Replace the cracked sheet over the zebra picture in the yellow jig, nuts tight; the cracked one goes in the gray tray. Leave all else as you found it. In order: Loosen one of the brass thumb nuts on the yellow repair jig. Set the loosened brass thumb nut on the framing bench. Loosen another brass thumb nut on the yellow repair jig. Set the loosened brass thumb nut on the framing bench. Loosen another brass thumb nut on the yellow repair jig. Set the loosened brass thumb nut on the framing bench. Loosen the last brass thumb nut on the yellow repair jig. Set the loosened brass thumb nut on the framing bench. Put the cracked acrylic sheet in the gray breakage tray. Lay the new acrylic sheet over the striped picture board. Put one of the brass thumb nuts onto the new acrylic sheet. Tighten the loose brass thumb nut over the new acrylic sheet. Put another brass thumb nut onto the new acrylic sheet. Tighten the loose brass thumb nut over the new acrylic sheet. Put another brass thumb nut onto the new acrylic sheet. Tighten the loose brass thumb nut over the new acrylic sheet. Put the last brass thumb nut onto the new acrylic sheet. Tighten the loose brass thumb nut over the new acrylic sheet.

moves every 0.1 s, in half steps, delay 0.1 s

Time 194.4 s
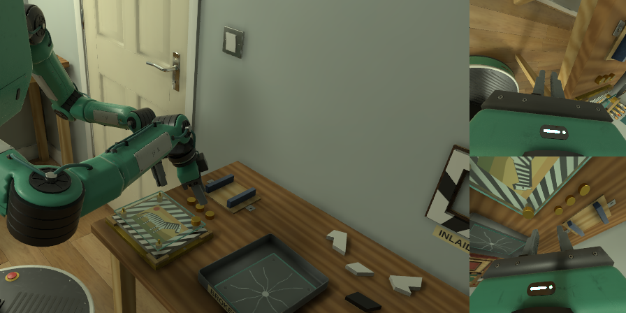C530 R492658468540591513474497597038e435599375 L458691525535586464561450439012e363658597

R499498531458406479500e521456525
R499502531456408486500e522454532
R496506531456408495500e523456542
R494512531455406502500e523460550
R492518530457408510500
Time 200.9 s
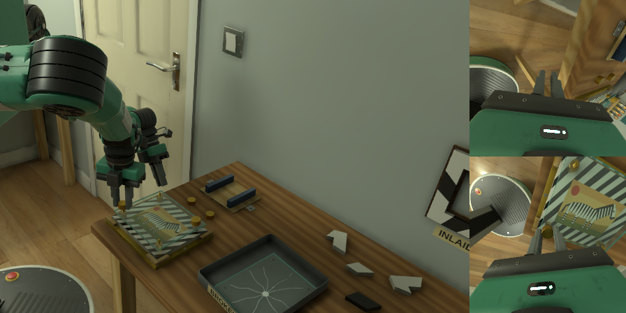C530 R441668465500600500597500477024e441554392 L458691525535586464561450439012e363658597

R499510499
R499510499
hold
hold
R497502497501548501500e500504497
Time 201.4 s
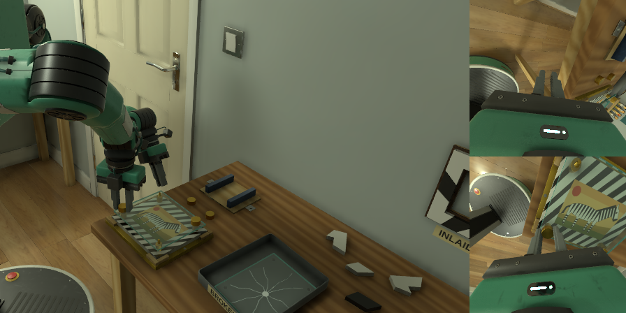C530 R441670465500600500597500477024e442556393 L458691525535586464561450439012e363658597

R499502496501596501500e498532472
R497502494501614501500
R497502494501616501500
R497502497500616503500
R497502497500614503500
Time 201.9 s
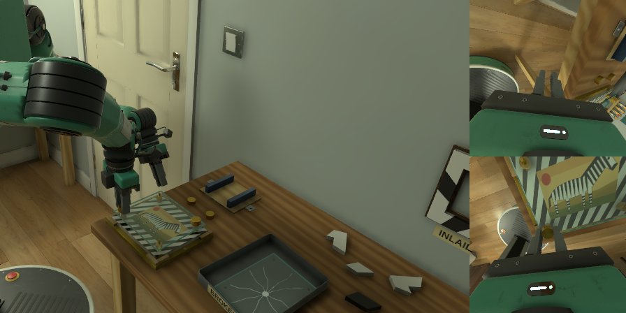C530 R441670464501600501553500415024e441561388 L458691525535586464561450439012e363659597

R499502499500614503500
R499502499500616503500e500518494
R499502499501616501500
R499502499500616500500
R499502499500616503500
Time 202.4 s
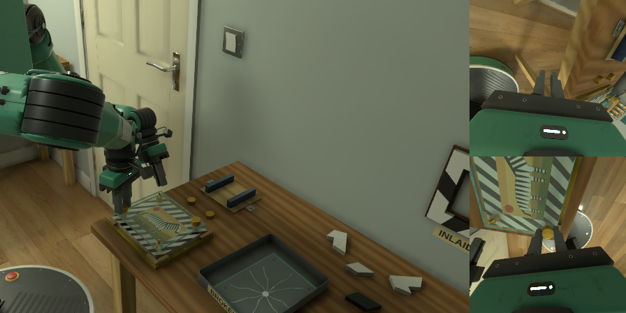C530 R441670465500600500450500413024e441566385 L458691525536586464561450439012e363658597

R499502499501614501500e497520489
R499502499500614500500
R499502499500616503500e497522491
R499502499500616503500
R499502499500616503500e497524491
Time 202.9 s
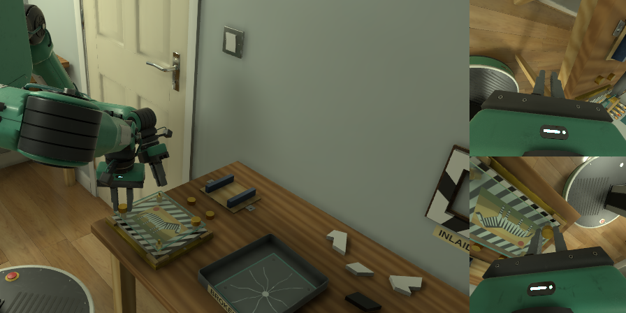C530 R441670465500600500400500504024e440571382 L458691525535586464561450439012e363659597

R500502497501616501500
R500502497501616501500e496520490
R500502497501616501500
R500502497501614501500
R500502497501614501500e495524489
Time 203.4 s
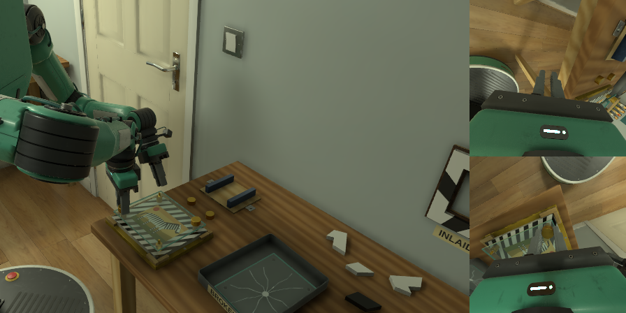C530 R441671465500600500457500590023e440577380 L458691525535586464561450439012e363658597

R500502497501616501500
R500502497501616501500
R500502497501616501500e493528490
R499502496501616501500
R499502496501608501500
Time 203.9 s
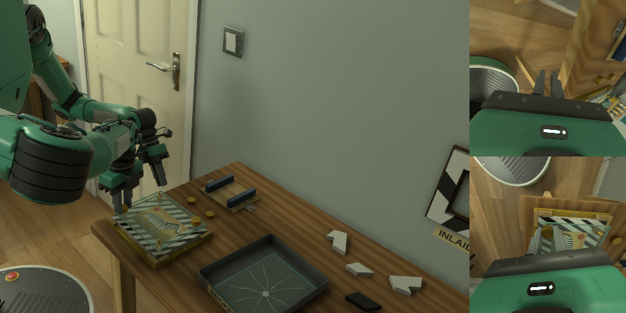C530 R441671465500600500559500581024e438583377 L458691525535586464561450439012e363658597

R499502496500568500500e496516496
hold
R500502497500504500500
hold
R499498499
hold
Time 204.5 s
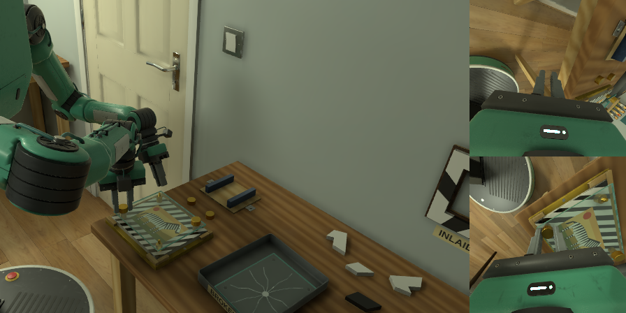C530 R441671465500600501591500541023e437587376 L458691525535586464561450439012e363658597

hold
hold
R497500497500452500512
R499500496499402499500e506478506
R499500496499384499500
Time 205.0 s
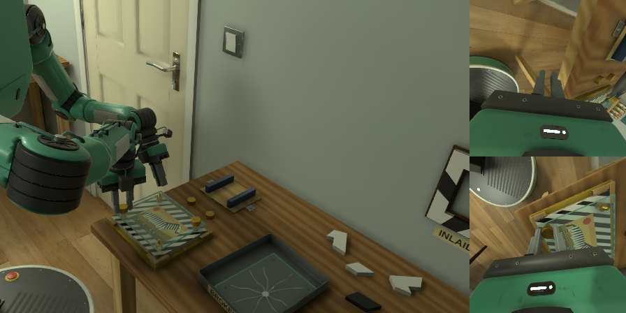C530 R441671464500600501578500562033e437586376 L458691525535586464561450439012e363658597

R499500499500384500500e507472510
R499500501500384500500
R499498501500384497500
R497498500500384497500e505478511
R496498498500384500500
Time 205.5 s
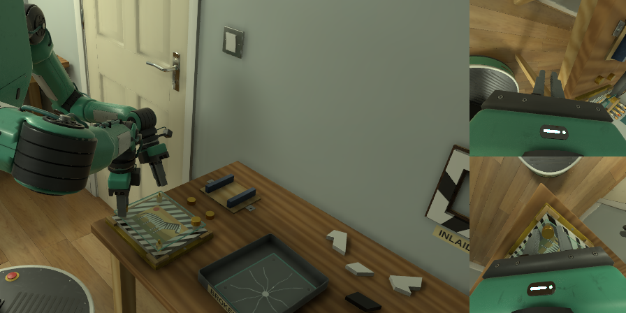C530 R441671464500600500480500598035e439579378 L458691525535586464561450439012e363658597

R499498499500382500500e505478511
R499498499501384499500
R497498500500384497500e504478510
R497498500499384499500
R497498500499384499500e504480510
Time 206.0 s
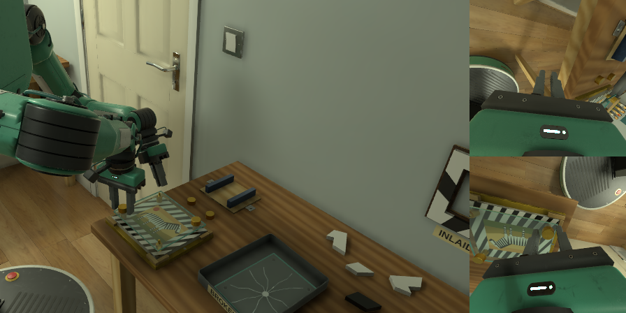C530 R441671464500600500403500526035e440573381 L458691525535586464561450439012e363658597

R499498499501384499500
R499500499501384499500e503480511
R499500499500384497500
R497498500499384499500
R497498500499384499500e503484509
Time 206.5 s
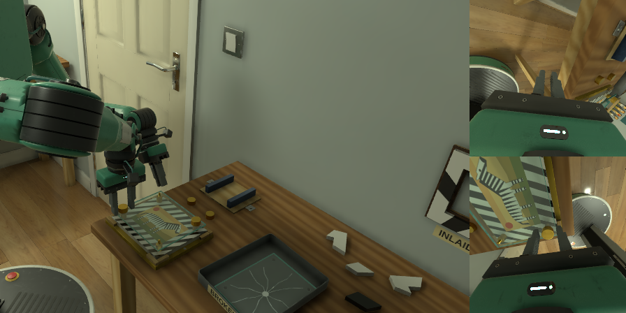C530 R441671464500600500433500426035e441568384 L458691525535586464561450439012e363658597

R499498499501384499500
R499498499501382499500e501482510
R497498497500384497500
R499498499500384497500
R497498500500384500500e501488510
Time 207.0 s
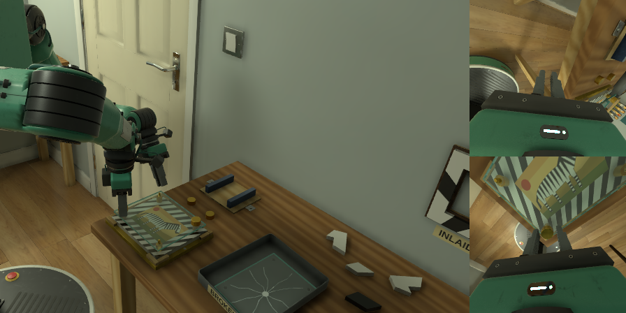C530 R441671464500600500536500407035e441563387 L458691525535586464561450439012e363658597

R499500499500392500500
R499500499500432500500
R499498499500476500500
hold
hold
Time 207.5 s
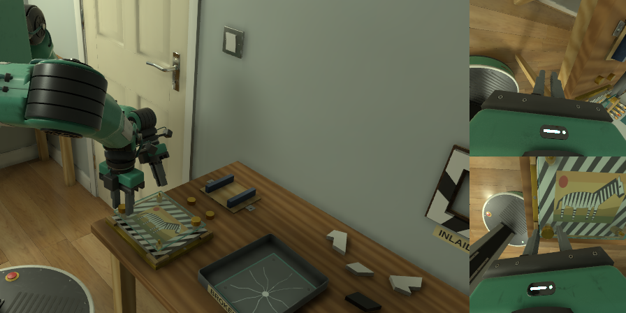C530 R441671464499600500585500447035e442562388 L458691525535586464561450439012e363659597

R497498497500550500464e500502497
R499498496500600500500
R499500496500618500500
R499500496500618500500e499514490
R499500496500618500500
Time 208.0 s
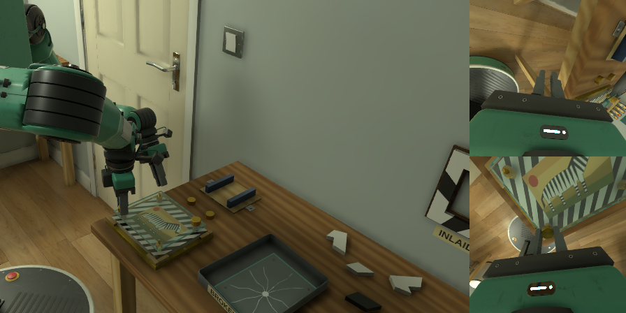C530 R440671464500600500530500405024e441563387 L458691525535586464561450439012e363658597

R499500496501620501500e497516489
R499500496500620503500
R499500496500618503500
R499500496499620501500e499516490
R499500496499620501500
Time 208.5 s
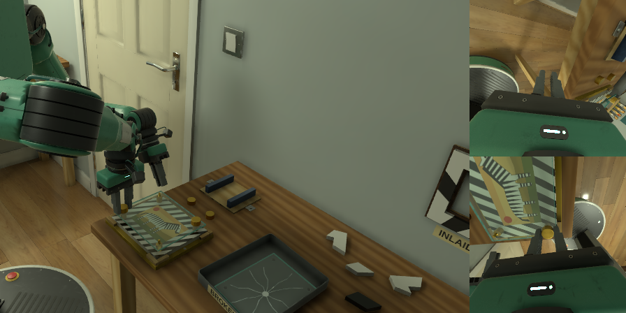C530 R441671465500600501427500432024e441568384 L458691525535586464561450439012e363658597

R497500494499618501500
R497500494499618501500e497518489
R497500494500618503500
R497500494500620503500
R497500494500620503500e497522489
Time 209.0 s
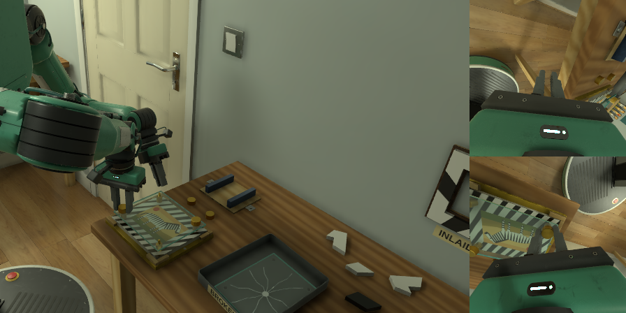C530 R441671465501600501407501536024e440572382 L458691525535586464561450439012e363658597

R496500496500618503500
R497500497500618503500
R497500497501618504500e495526489
R497500497503618503500
R497500497501618501500e493526487
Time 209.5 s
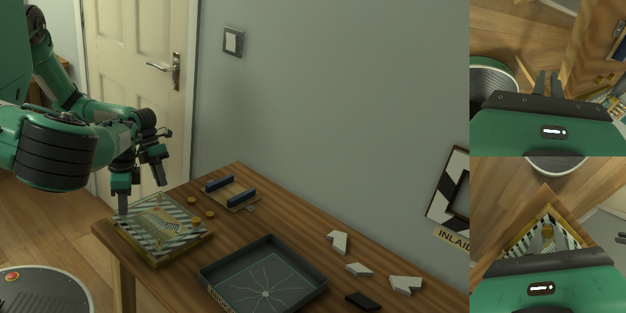C530 R441671465500600500492500600024e439579379 L458691525535586464561450439012e363658597

R497500497501618501500
R497500497501618501500e493524490
R497500497501618501500
R497500497501610501500
R499500496500568500500
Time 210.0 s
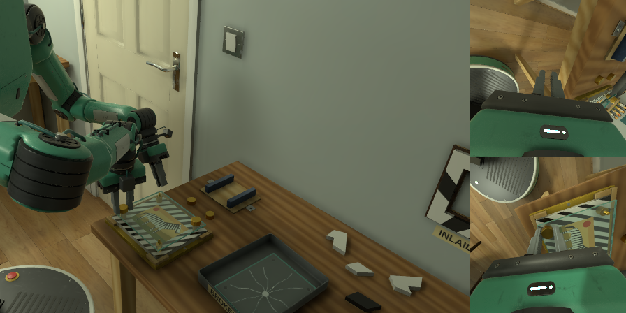C530 R441671464500600500586500551024e437586376 L458691525535586464561450439012e363658597

R499500496500524500500
hold
hold
R499500496500452500512e505482509
R499500496500406500500
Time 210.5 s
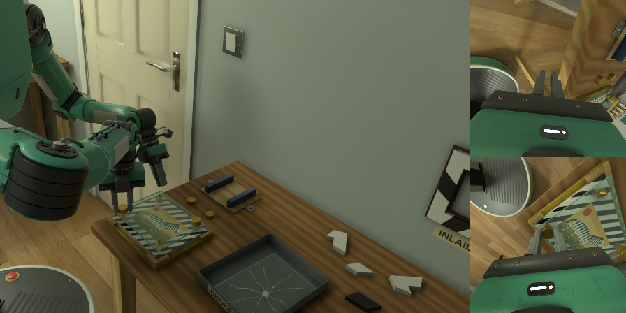C530 R441671464500600501593500537024e437588375 L458691525535586464561450439012e363658597

R499498499499392499500
R497498500499390499500e508474512
R497498500501390499500
R497498500501390499500e505472509
R497498500499392499500
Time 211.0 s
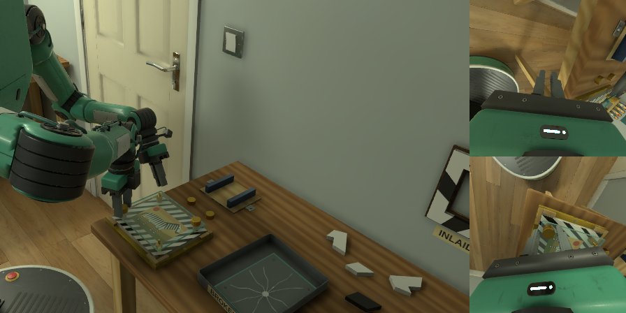C530 R441671464500600501517499599036e438582377 L458691525535586464561450439012e363659597

R497498500499390499500
R497498500500392500500e505478511
R499498499500392500500
R499498499501390499500
R499498499501390499500e503482509
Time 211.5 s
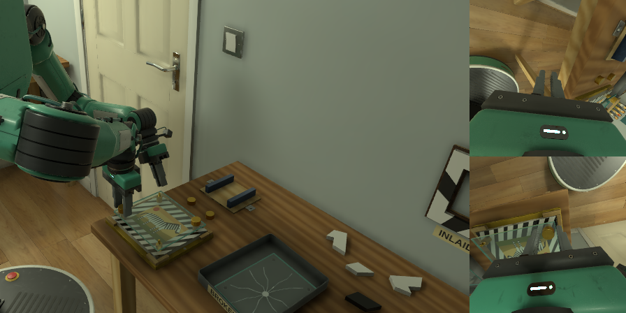C530 R441671464500600500424500565036e440575380 L458691525535586464561450439012e363658597

R497498500500390497500
R497498500500392497500e504480513
R497500497499392499500
R499498499499390499500
R499498499500390500500e503482511
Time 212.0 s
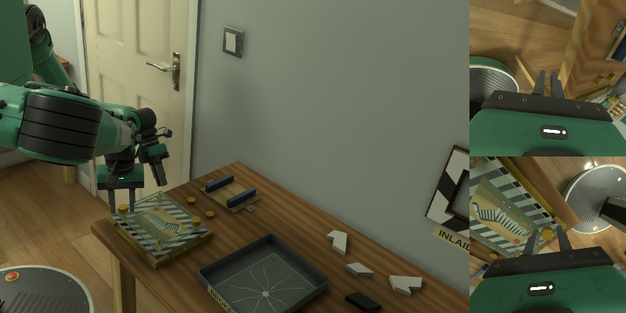C530 R440671464500600500405500468036e441570383 L458691525535586464561450439012e363658597

R499498499501390499500
R497498500501392499500e501484507
R497498497500392497500
R499498499500390497500e502484514
R499500499500390500500
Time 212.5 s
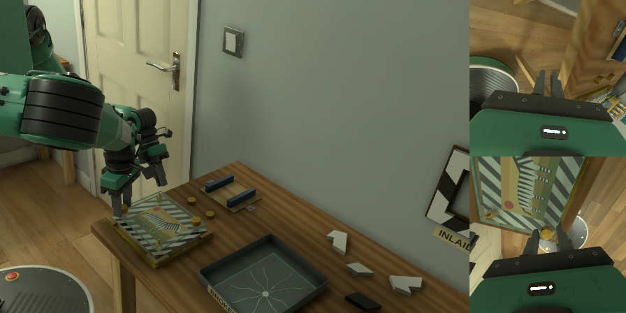C530 R440671464500600500480500402036e441566385 L458691525535586464561450439012e363659597

R499498499500392500500
R499498499501392499500e501486513
R499498499500390497500
R497498500500398497500
R497498500500436500500
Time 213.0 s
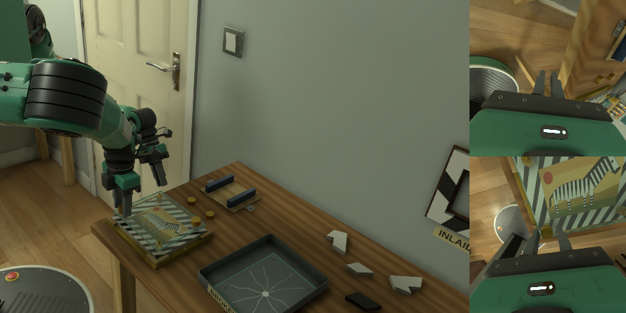C530 R441671464500600500574500432036e442561388 L458691525535586464561450439012e363658597

R499498499500478500500
hold
hold
R499500499500550500464e500504497
R499500499500600500500
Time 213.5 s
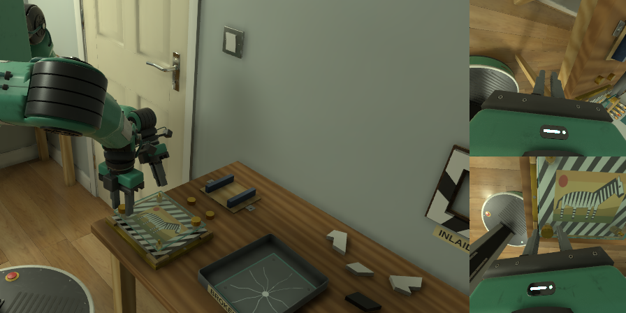C530 R441671464500600500582500443036e442561389 L458691525535586464561450439012e363658597

R499498499501616501500
R500498497501618501500e498514486
R499500496499620501500
R500500494499620501500
R500498494500618500500e498516486
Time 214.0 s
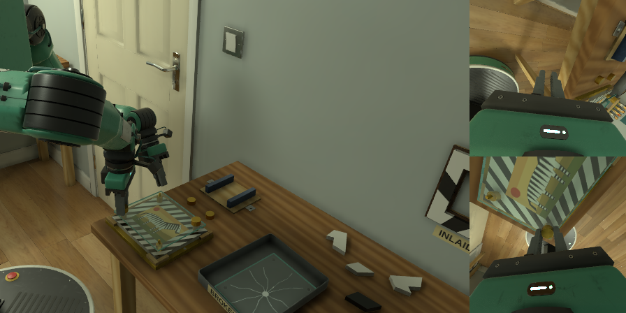C530 R440671465500600500486500401024e441565387 L458691525535586464561450439012e363658597

R500498494500618500500
R502498493499620501500e497518489
R500498492499620501500
R499500493499618501500e497516489
R499500493499618501500
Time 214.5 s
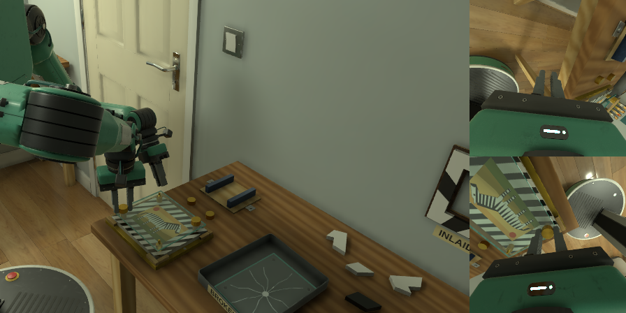C530 R441671465500600501405500469024e441570383 L458691525535586464561450439012e363658597

R499500493499620501500
R497500491499618501500e496522487
R496500493500618503500e497518491
R496500493500620503500e496518490
R496500493500620503500
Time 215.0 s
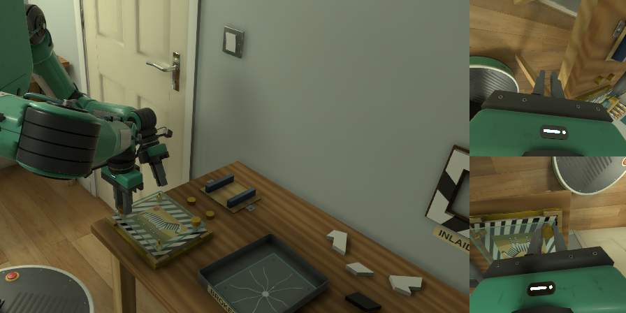C530 R441671465501600500431500572024e440575381 L458691525535586464561450439012e363658597

R496500493500618503500
R496500496500618503500e495526489
R496500496500618503500
R496500496501618501500e493524487
R496500496501618501500
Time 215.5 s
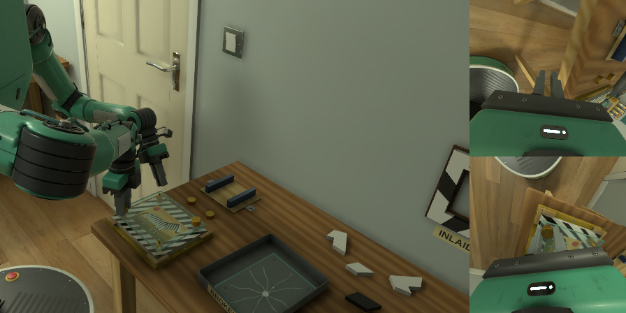C530 R441671464501600500535500594024e439581378 L458691525535586464561450439012e363658597

R496498496501620501500
R496498496501610501500e492526488
R497498497501568501500
R497498497501524501500
R497498497500504500500
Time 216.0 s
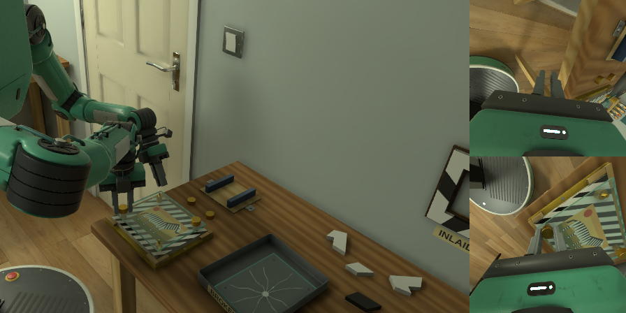C530 R441671464500600500594500534024e437587376 L458691525535586464561450439012e363658597

hold
hold
R497498497500450500512
R497498497500402500500e507476510
R499498499501382499500
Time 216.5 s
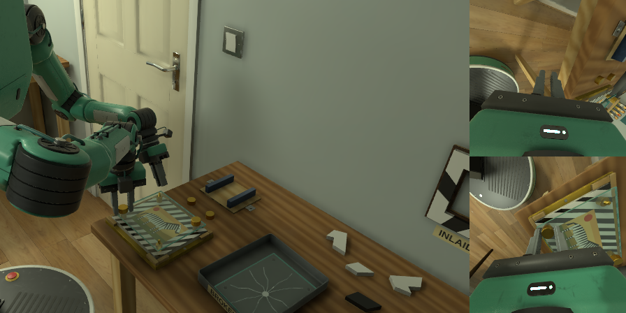C530 R441672464500600500583500555035e437587376 L458691525535586464561450439012e363658597

R499498499500382497500e507472510
R497498500499384499500
R497498500500384500500e507474513
R497500500500384500500
R497498500501384499500
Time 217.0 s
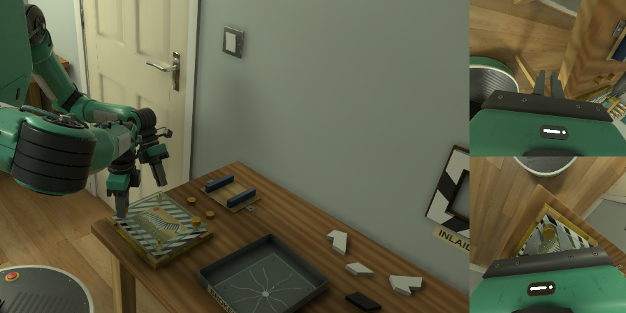C530 R441671464500600500488500599036e439579378 L458691525535586464561450439012e363658597

R499498499501382499500e505476511
R499498499500382497500
R497498500500384497500
R497498500499384499500e505478514
R497498497499384499500
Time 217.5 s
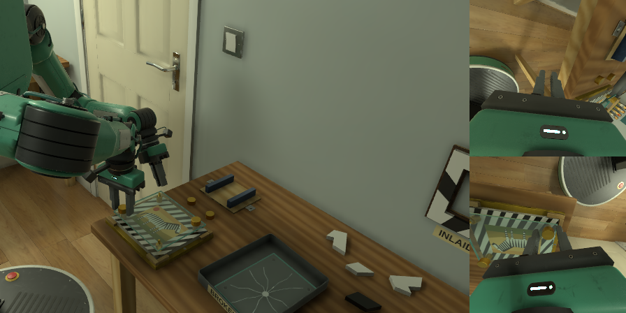C530 R441671464500600501406500533036e440574381 L458691525535586464561450439012e363658597

R497498497500384500500
R499500499500384500500e503482509
R499500499500384497500
R497498500500384497500e503480511
R497498500501384499500
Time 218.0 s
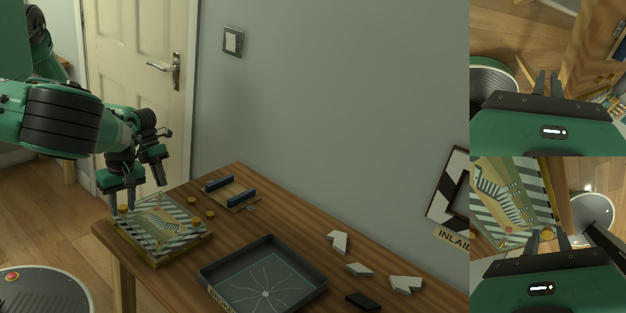C530 R441672464500600500428500431036e441568384 L458691525535586464561450439012e363658597

R499498499500384500500e503480511
R500498497499384499500
R499498499500382497500
R497498500501392499500e500490506
R499498499500432500500
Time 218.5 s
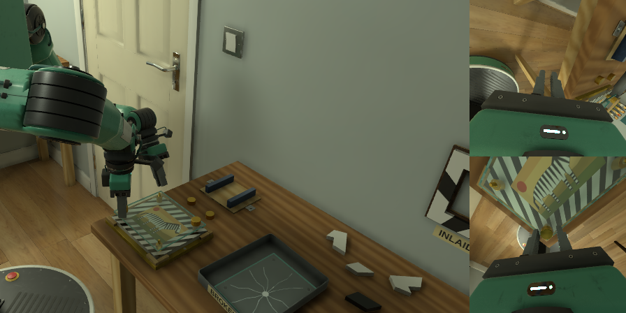C530 R441672464500600500529500404036e441564387 L458691525535586464561450439012e362658597

hold
hold
hold
R499498499500550500464
R497498500500600500500e499512487
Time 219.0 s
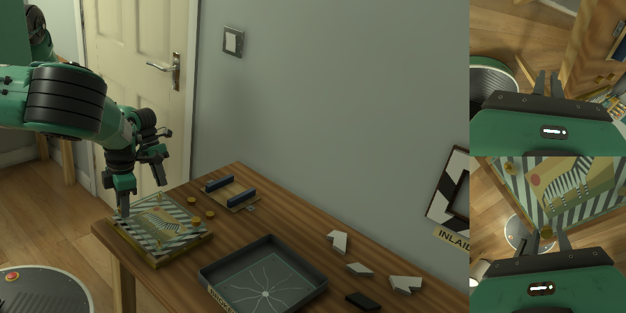C530 R441671464500600500542500409036e442562388 L458691525535586464561450439012e363658597

R496500498500616500500
R499500496500618500500e499514490
R497500494501618501500
R497500494500618503500e497518489
R497500494499620501500
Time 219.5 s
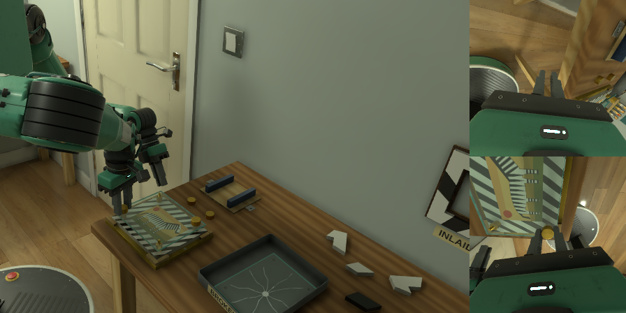C530 R441671465500600501439501421024e441567385 L458691525535586464561450439012e363658597

R497500494499620501500
R497500494500618503500e497520491
R497500494500614503500
R497500494499598501500
R497500494500580503500
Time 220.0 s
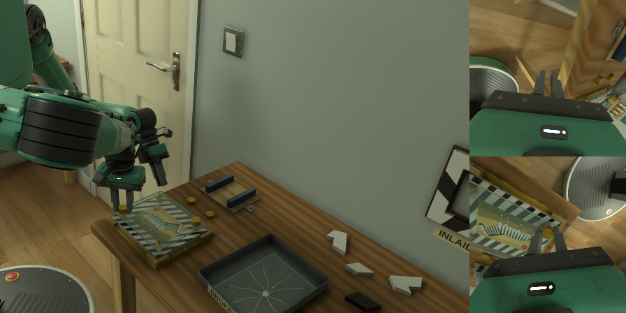C530 R441671465501600501402501518024e440572382 L458691525535586464561450439012e363658597

R497500494500572503500e499512499
R497500494500568503500
R497500494500568503500
R497500494500570503500
R497500494500570503500e497514494
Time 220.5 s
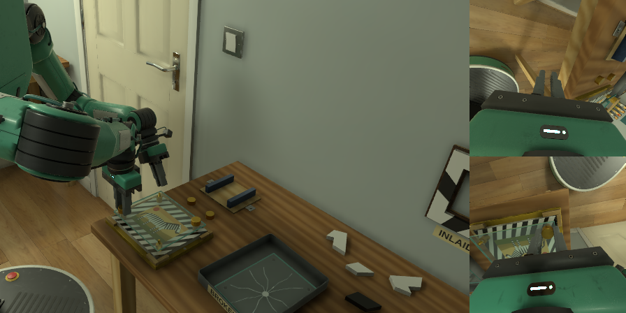C530 R441671465501600501434500575024e440575380 L458691525535586464561450439012e362658597

R497500494500570503500
R497500494500568503500
R497500494500568500500
R497500494500570500500e497510494
R497500494500568503500
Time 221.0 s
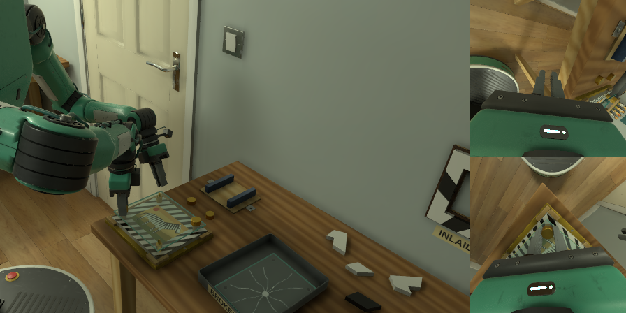C530 R441671465501600500493500600024e439579379 L458691525535586464561450439012e363658597

R499498499500494500500
hold
hold
hold
hold
R497498497500528500500
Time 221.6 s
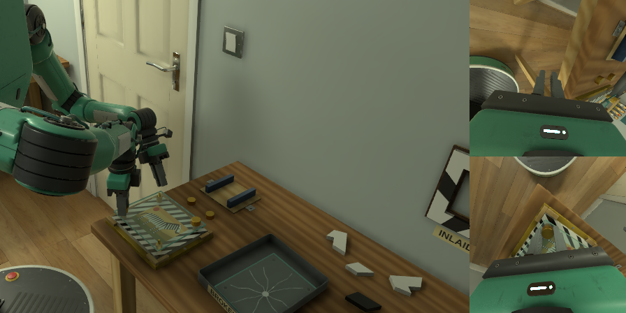C530 R441671465500600500498500600024e439580379 L458691525535586464561450439012e363658597

R497498497500556500500
R499498499500562500500e497512494
R499498499500556500500
R499498499501534499500
hold
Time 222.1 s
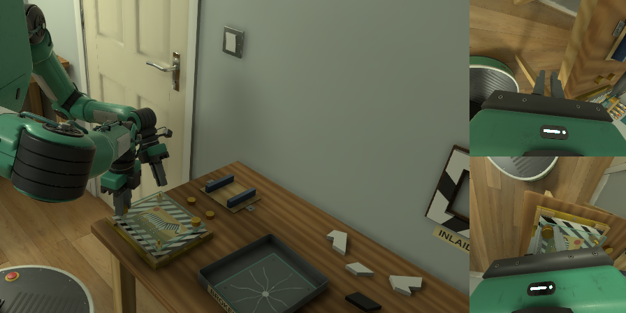C530 R441671464500600500538500592024e438583378 L458691525535586464561450439012e363658597

R499500499500504500500
hold
R499500499500502500514
hold
hold
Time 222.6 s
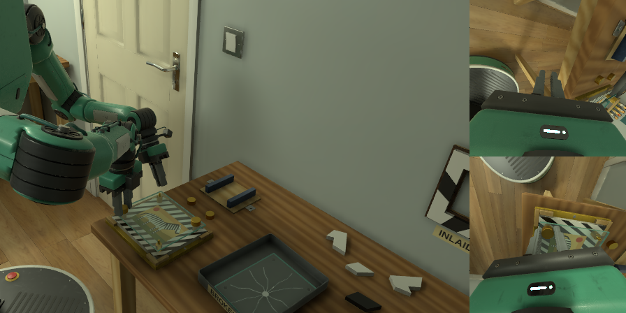C530 R441671464501600500542500591037e438583377 L458691525535586464561450439012e363658597

hold
R497494500
R497476500500498500500
R501458501497494497500
R514458506492476488500e512456524
R527464513484454480500
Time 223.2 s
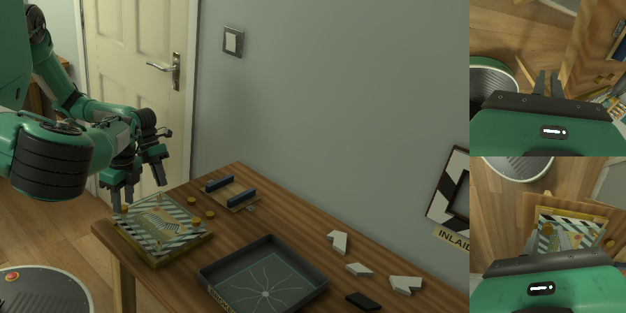C530 R441667465501600499541500591038e438580377 L458691525535586464561450439012e363658597

R540468522475432474500
R552466528468418472500
R554472528464410479500e518442582
R554480531459408486500e514446581
R554486534459408495500e508458575
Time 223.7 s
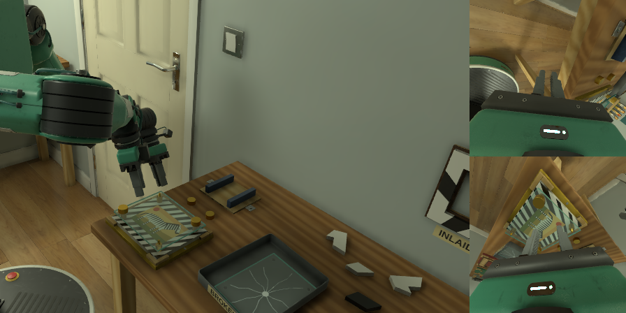C530 R453659471528595485479521595038e444566395 L458691525535586464561450439012e363658597

R552492534460408505500e503466564
R550496535463406513500e500474552
R549502537467406520500e500486541
R546508536472406526500e502502528
R544514538478406532500e504518516
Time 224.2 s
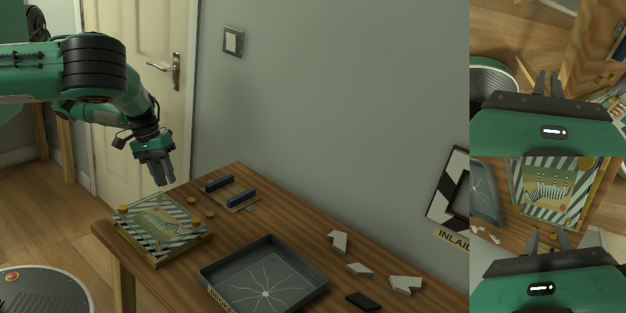C530 R468657481537591482415541533038e445557412 L458691525535586464561450439012e363658597

R540520536486410535500e506534506
R536524535495414535500e507546504
R532528533502418537500e507562502
R528532529508424537500e506572503
R518536519506444527500
